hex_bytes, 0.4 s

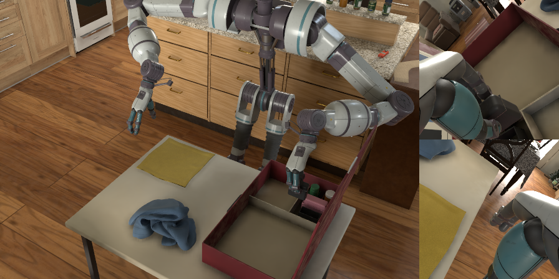R -290 1229 1746, 1 100 0, -52 1 -85, 119, tips 21 -14 152, 30 130 154, 6 130 155. L 350 1179 1282, 18 98 -10, 51 -1 86, 25, tips 22 -36 153, 30 -81 155, 6 -82 155. Base. Camera 1360, 1 60 80, 100 -1 0

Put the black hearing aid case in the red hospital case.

8008008008008008000008008008008008008008008008005FA862A588157EE81EE9C800800800800800800800800800800800800
